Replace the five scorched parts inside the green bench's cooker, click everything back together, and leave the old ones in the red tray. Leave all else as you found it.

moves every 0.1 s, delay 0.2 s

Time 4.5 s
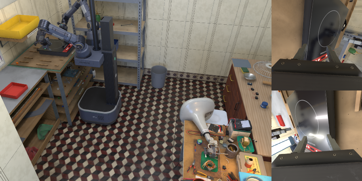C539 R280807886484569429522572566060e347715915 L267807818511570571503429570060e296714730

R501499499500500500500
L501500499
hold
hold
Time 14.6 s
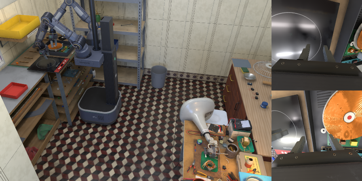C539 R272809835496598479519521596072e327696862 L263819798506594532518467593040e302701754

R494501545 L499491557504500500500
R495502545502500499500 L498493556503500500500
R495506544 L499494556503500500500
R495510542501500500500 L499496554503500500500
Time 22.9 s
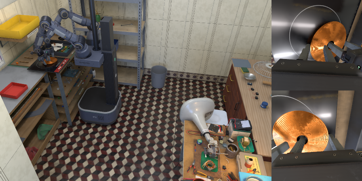C539 R271830793501600501519499598073e318715821 L266825768506592538517462591042e302704736

R501497499 L503497502
R501497503 L502497498
R502496506 L500496495
R502492508 L499492493
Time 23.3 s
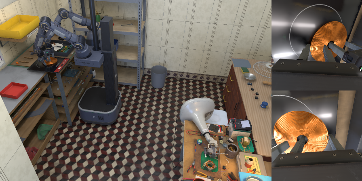C539 R271830793500600499519501598072e318714822 L266826767507592539517461590040e302705734

R502489508 L500489494
R502491506 L501491497
L501496499
hold
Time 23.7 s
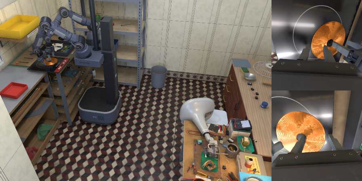C539 R272826796500600498519502598072e319711824 L266822765507591540517460590040e304703733

hold
L501499501
hold
R501499501 L501499502
R501499502 L502499503
hold
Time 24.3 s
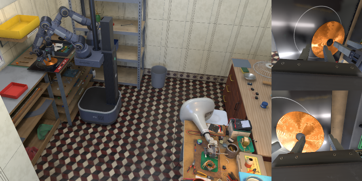C539 R272826796500600498519502598072e319711824 L265822765507591540517459590040e304703733

L501498501
hold
hold
R502490507 L501494505500501500488
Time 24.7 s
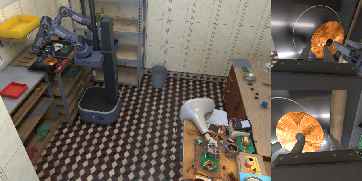C539 R272826796500600498519502598072e319711825 L266822765507591540517459590040e304703733

R504481515 L501488512499503501500
R506474530 L500486524498506503500
R509473542 L500488534496509505500
R510475550 L499490541496511506500
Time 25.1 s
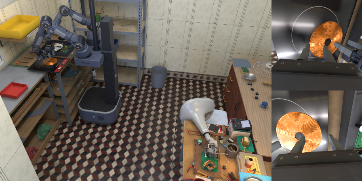C539 R273820802500600498518502598072e322706829 L266819769508592538521461590028e305701736

R510480552 L499490542496512505500
R510485553 L498491542496512505500
R511487555 L499493543496512505500
R511488555 L499495544496512505500
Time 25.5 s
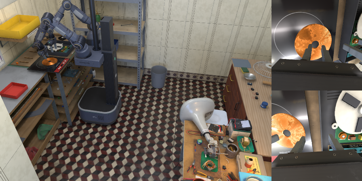C539 R276812820499600498519502598072e327696844 L265815784507594533536467587028e306698747

R511488556 L499497544495512505500
R511489554 L499498542495512505500
R511489555 L499499543496513504500e499505538
R511488555 L499499543496513504500
